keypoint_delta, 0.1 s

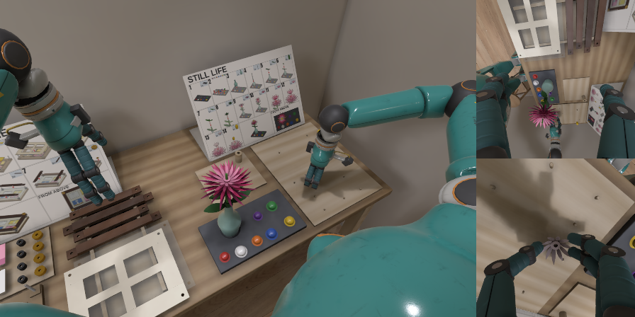R 232 696 538, -2 100 -2, -46 -3 -89, 35, tips 0 -26 145, 12 25 147, -12 26 147. L -265 406 345, 18 98 6, -32 1 95, 126, tips 0 75 145, 12 -74 147, -12 -74 147. Base. Camera 750, -1 75 66, 100 1 0

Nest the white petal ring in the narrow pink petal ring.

R500475500491499488507500513t500502500i500498499m500498500 L500500500500500500500500500 B500500500
